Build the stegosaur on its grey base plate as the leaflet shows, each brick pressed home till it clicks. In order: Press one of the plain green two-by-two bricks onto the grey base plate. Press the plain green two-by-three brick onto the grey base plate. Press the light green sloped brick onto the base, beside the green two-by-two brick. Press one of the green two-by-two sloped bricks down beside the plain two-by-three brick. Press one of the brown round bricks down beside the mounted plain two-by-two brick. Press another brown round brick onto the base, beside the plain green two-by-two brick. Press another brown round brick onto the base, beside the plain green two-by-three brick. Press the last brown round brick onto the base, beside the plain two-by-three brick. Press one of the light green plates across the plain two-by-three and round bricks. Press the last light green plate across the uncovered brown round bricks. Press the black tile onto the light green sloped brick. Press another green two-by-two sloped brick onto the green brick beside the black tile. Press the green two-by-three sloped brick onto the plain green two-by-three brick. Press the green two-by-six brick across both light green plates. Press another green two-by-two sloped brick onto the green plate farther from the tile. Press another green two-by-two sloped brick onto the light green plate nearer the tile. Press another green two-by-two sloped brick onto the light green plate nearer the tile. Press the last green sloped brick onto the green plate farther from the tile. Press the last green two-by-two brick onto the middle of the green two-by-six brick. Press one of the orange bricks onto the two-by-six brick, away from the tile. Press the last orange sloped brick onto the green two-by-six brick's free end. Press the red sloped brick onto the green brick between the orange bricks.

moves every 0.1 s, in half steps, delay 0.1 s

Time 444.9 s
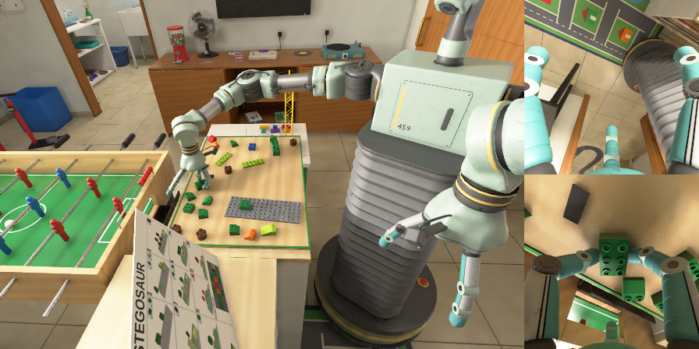C539 R428669452500600500508500400091t500477645i521515646m402556627e482592489 L562600314500600500422500562142t500582647i571459647m429459647e630551314

hold
R500492497
R500480497
R500466497
R499458499
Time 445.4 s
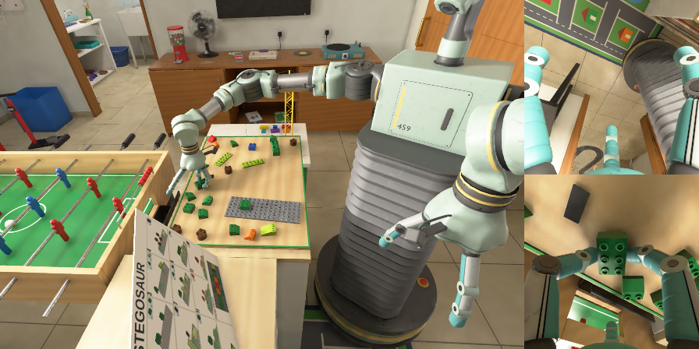C539 R428667452500600500508500400092t500476646i522513646m402556627e482591490 L562600314500600500422500562142t500582647i571459647m429459647e630551314

R498460496
R498468496
R498482496
hold
hold
